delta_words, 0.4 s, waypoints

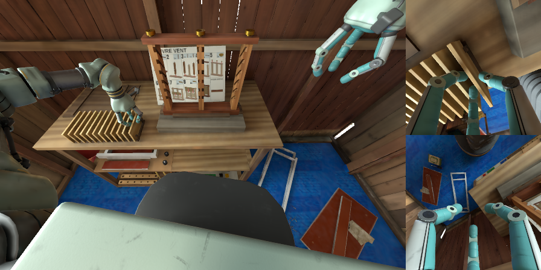R 331 174 337, 1 100 0, -44 1 90, 49, tips 0 -33 147, 28 16 147, -28 16 147. L -340 483 456, 0 100 0, 100 0 4, 25, tips 0 21 147, 18 -10 146, -18 -10 147. Base. Camera 560, 0 80 61, 100 0 0

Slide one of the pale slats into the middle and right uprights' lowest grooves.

R right 0 close 1t500499500i500499500m500499500 L right 1 down 2 near 1 tipaway 0 close 1t500500500i500500500m500500500 B500500500
